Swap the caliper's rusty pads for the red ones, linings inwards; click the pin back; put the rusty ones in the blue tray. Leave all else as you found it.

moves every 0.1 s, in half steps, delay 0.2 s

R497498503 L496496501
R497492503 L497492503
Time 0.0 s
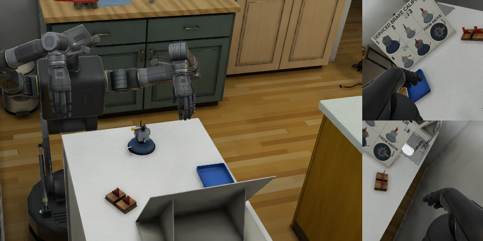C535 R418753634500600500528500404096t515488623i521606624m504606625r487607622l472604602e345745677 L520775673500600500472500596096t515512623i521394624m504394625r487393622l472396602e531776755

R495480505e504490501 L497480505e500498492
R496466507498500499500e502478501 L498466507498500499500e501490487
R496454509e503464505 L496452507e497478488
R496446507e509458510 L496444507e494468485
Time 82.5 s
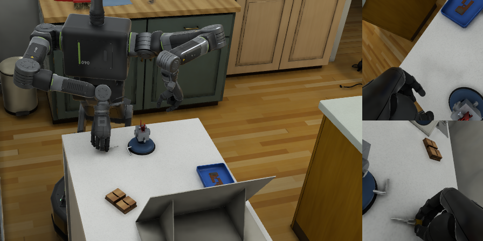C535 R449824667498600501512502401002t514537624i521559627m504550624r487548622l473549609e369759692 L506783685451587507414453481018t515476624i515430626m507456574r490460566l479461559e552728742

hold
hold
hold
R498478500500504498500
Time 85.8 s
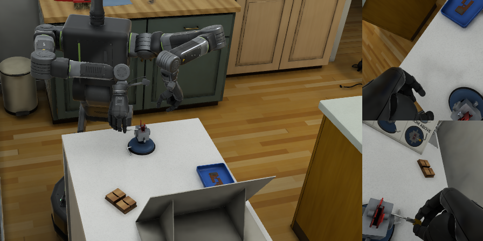C535 R467802672504600499500499400003t517536624i522558627m504550624r487548622l473549609e385748694 L506783685451587507414453481018t515476624i515430626m507456574r490460566l479461559e552728741

hold
R499498502498492500500
R498498500499480502500t501511497
R498496500499476504500
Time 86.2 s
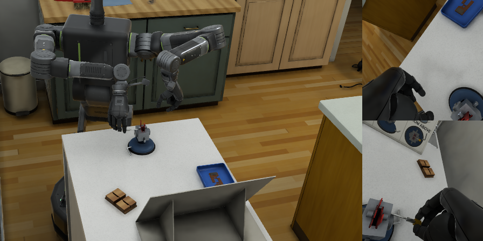C535 R467802672504600499500499400003t517536624i522558627m504550624r487548622l473549609e385748694 L506783685451587507414453481018t515476624i515430626m507456574r490460566l479461559e552728741

hold
hold
hold
R499498504
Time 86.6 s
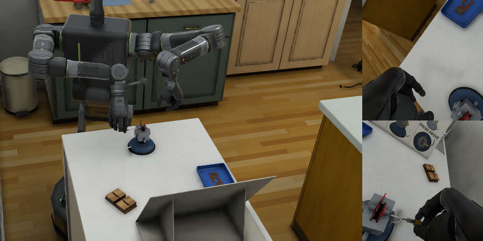C535 R467802671502600498512498401002t516537624i522558627m504550624r487548622l473549609e383748694 L506783685451587507414453481018t515476624i515430626m507456574r490460566l479461559e552728741

R499498504500502500500
R501498506
R505498505
R507498504
R505498505
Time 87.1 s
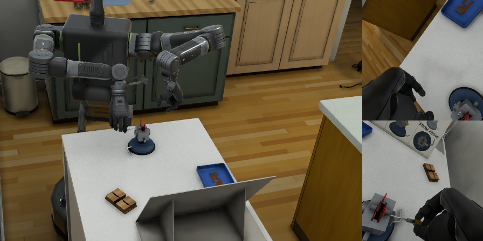C535 R467802672502600498511498401002t516537624i522558627m504550624r487548622l473549609e383748694 L506783685451587507414453481018t515476624i515430626m507456574r490460566l479461559e552728741

R503498503
Rt504510497i499487495
hold
hold
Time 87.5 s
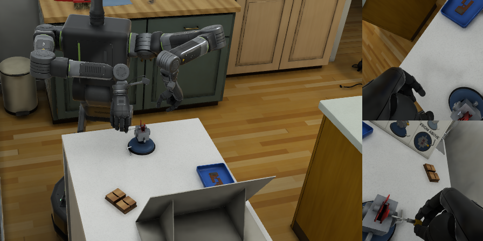C535 R468802672502600498511498401002t515537624i521558627m504550624r487548622l473549609e385748694 L506783685451587507414453481018t515476624i515430626m507456574r490460566l479461559e552728741

R492498502
R485498499
hold
hold
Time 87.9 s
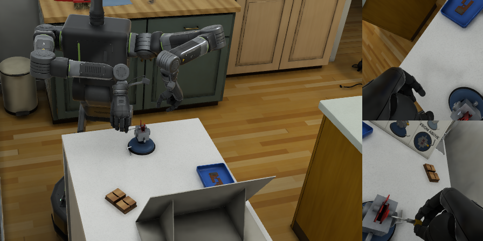C535 R468802672502600498511498401002t516537624i522558627m504550624r487548622l473549609e385748694 L506783685451587507414453481018t515476624i515430626m507456574r490460566l479461559e552728741

hold
hold
R499496502498506500500
R500496502498512500500
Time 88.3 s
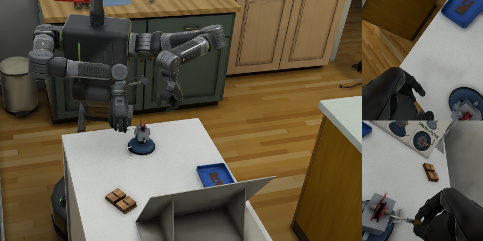C535 R467802672502600498511498401002t516537624i522558627m504550624r487548622l473549609e383748694 L506783685451587507414453481018t515476624i515430626m507456574r490460566l479461559e552728742

R505496503
R507498504500504500500
R505498505
R505498505
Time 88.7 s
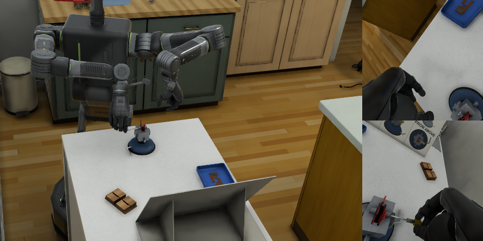C535 R468802672501600498506497400002t516537624i522558627m504550624r487548622l473549609e385747694 L506783685451587507414453481018t515476624i515430626m507456574r490460566l479461559e552728741

hold
hold
hold
R503496503 L511494504500504500500
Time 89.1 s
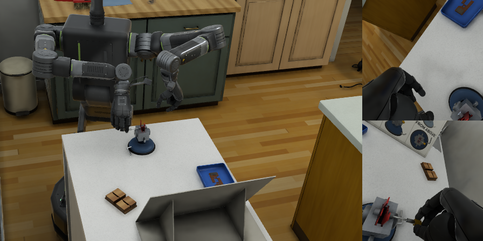C535 R469802672501600498506498400002t516537624i522558627m504550624r487548622l473549609e387747694 L506783685451587507414453481018t515476624i515430626m507456574r490460566l479461559e552728741

R507498504499500496500 L524490505500506500500
R510498508500500490500 L534488504500510500500
R510498508500500484500 L536488504500512500500
R510498508501500487500 L536486504500512500500
R512498507 L534486504500512498500e516526515
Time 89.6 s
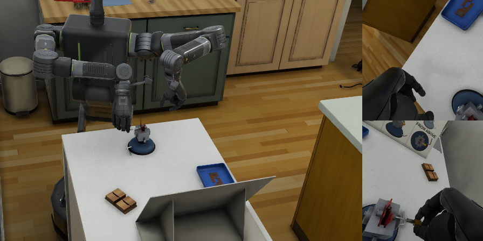C535 R470802673504600497506497400002t516537624i522558627m504550624r487548622l473549609e387748694 L510782686451587509413453485018t515476624i515430626m507456574r490460566l479461559e554730744

R512498507 L532488507500510498500
Rt505511496 L528492506500508500500
L515494505
hold
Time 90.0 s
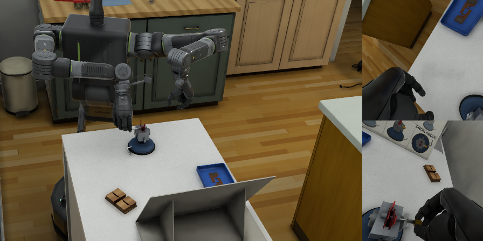C535 R472802673509600498505497400002t515537624i522558627m504550624r487548622l473549609e387749694 L518780687452587513412453492018t515476624i515430626m507456574r490460566l479461559e556734746

hold
hold
L499498502
R503498505
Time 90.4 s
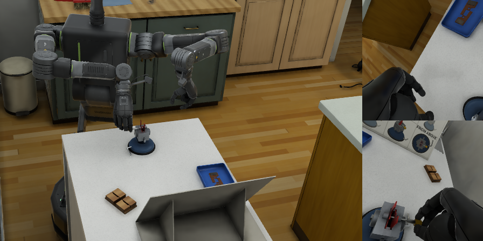C535 R472802673509600498505497400002t516537624i522558627m504550624r487548622l473549609e387749694 L520779687452587514412453493018t515476624i515430626m507456574r490460566l479461559e557735747

R510496508
R516496508 L499498502
R521496511
R524496513
R528496514
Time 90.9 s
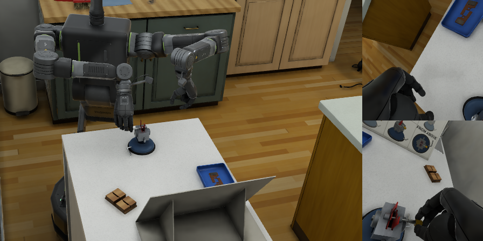C535 R473802673509600498505497400002t515537624i522558627m504550624r487548622l473549609e388749694 L520779687452587514412453493018t515476624i515430626m507456574r490460566l479461559e557735747

R524496513
hold
hold
hold
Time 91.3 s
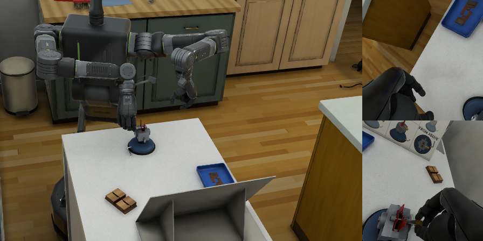C535 R476802674509600498505497400002t514537624i522558627m504551624r487548622l473549609e392749695 L520779687452587514412453493018t515476624i515430626m507456574r490460566l479461559e557735747

R503496505
R499498504t505508498i499490497
R499498504t502503499i500497499
Rt500499500i500501500m500501500r500501500
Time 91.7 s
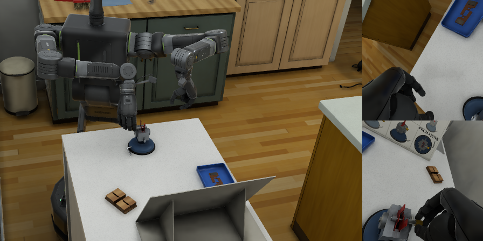C535 R476802674509600498505497400002t514537624i522558627m504551624r487548622l473549609e392749695 L520779687452587514412453493018t515476624i515430626m507456574r490460566l479461559e557735747

Rt500499500i500501500m500502500r500502500l500502500
Rt500498500i500502500m500503500r500503500l500503500
Rt500497500m500503500r500503500l500504500
Rt500494500i500507499m500508500r500507500l500507500
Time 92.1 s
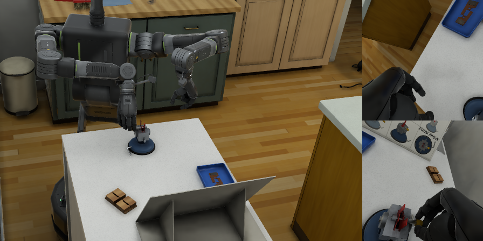C535 R476802675509600498505497400005t514536624i522560627m504551624r487549622l473550609e391749695 L520779687452587514412453493018t515476624i515430626m507456574r490460566l479461559e557735747

Rt501494500m500510500r500512500l499511500
Ri499504499m500513501l500513500
Ri499500499m500512501r500508500l499509500
R494496501t500498500i499500499m500506501r500506500l500507500
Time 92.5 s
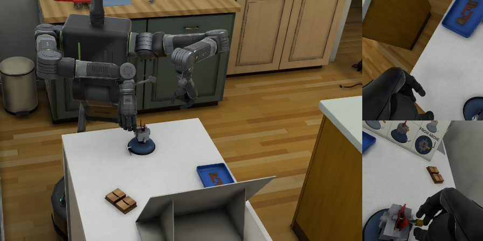C535 R476802675510600498505497400016t514531624i522565626m504558623r487556622l473557609e391749695 L520779687452587514412453493018t515476624i515430626m507456574r490460566l479461559e557735747

R483490496500498500500t500493501i500506500m500506501r500509500l500509500
R469480489500496500500t500490500i500510500m500507501r500510500l500511500
R454466480500492498500t500491500r500509500
R447454476500488498500e438488492
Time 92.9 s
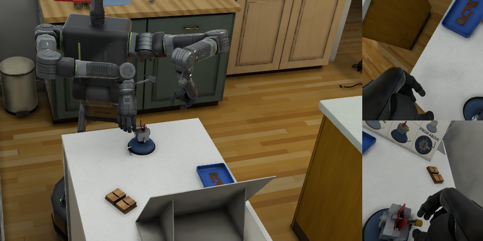C535 R476802675509600498506497400026t515527624i521567625m504569625r487566622l472569609e390748695 L520779687452587514412453493018t515476624i515430626m507456574r490460566l479461559e557735747

R444446472500486500500m500501500r500503500
R448444473500486500500
R455440476500486500500
R462442478500488500500
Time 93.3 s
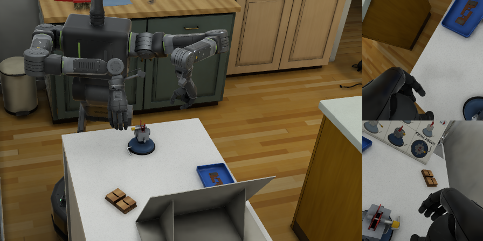C535 R466794670510599499513497401041t515519624i521575625m504575625r487575622l472577609e377746693 L520779687452587514412453493018t515476624i515430626m507456574r490460566l479461559e557735747

R472452486500490500500
R480466493
R487480499
hold
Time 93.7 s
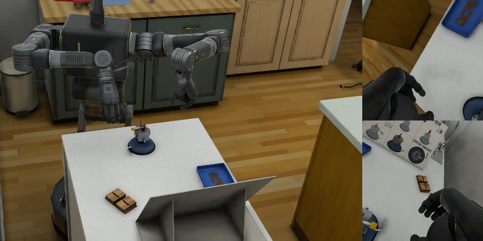C535 R459783665510599499522497402042t515518624i521575625m504575625r487576622l472577609e368741694 L520779687452587514412453493018t515476624i515430626m507456574r490460566l479461559e557735747

hold
hold
hold
hold
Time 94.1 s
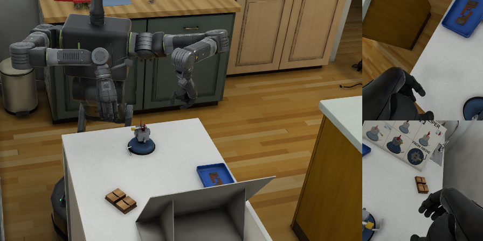C535 R457781664510599499522497403042t515518624i521575625m504575625r487576622l472577609e367740694 L520779687452587514412453493018t515476624i515430626m507456574r490460566l479461559e557735747

hold
hold
hold
hold
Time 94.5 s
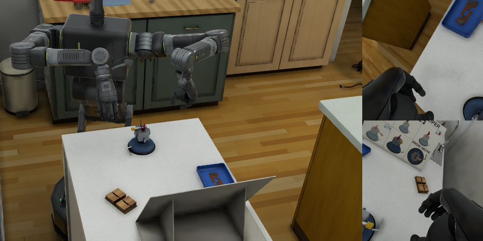C535 R457781664510599499522497403042t515518624i521575625m504575625r487576622l472577609e367740694 L520779687452587514412453493018t515476624i515430626m507456574r490460566l479461559e557735747

hold
hold
hold
hold
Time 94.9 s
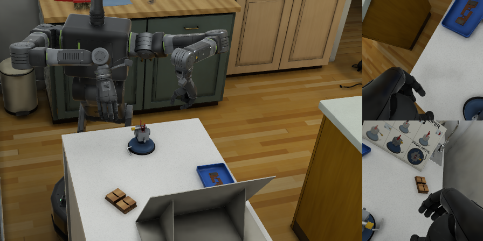C535 R457781665510599499522497403042t515518624i521575625m504575625r487576622l472577609e367740694 L520779687452587514412453493018t515476624i515430626m507456574r490460566l479461559e557735747

done
